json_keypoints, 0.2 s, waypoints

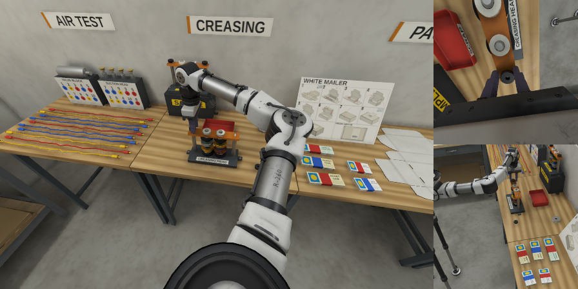R 782 182 1016, 0 0 -100, -100 3 0, 32. Base. Head 8 45. Camera 250 12 1462, 70 10 -71, 14 -99 0
{"arm": {"points": [782.3, 181.3, 1135.9, 808.2, 180.9, 1015.8, 756.5, 182.3, 1015.9]}, "base": [0.0, 0.0, 0.000], "head": [0.138, 0.785]}

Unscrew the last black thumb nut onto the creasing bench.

{"arm": {"points": [774.8, 184.5, 1135.8, 800.8, 184.0, 1015.8, 749.4, 185.4, 1015.7]}, "base": [0.2, -0.2, -0.001]}
